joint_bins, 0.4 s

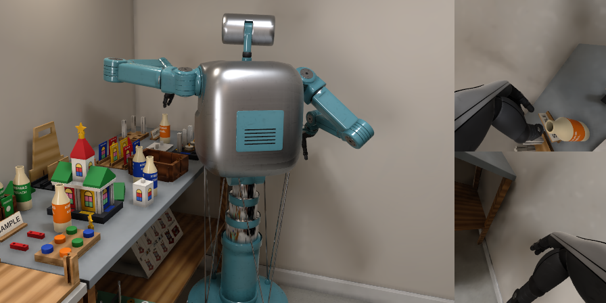R joints -44 34 24 144 31 -64 16, 249 -350 0, -9 0 -100, 100 0 -9, 96, tips 15 -12 123, 21 106 124, 4 106 125. L joints 105 62 -98 118 62 -60 31, 516 253 194, 13 20 -97, -87 50 -2, 16, tips 15 -25 124, 15 -69 126, 7 -43 74. Torso joints 319. Base. Camera -1628 511 664, 92 -24 -31, -24 -97 4

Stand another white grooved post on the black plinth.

128 128 128 128 128 128 128 255 128 128 128 128 128 128 128 128 128 113 117 138 33 210 158 29 45 128 128 128 128 128 128 128 128 128 128 128 128 128
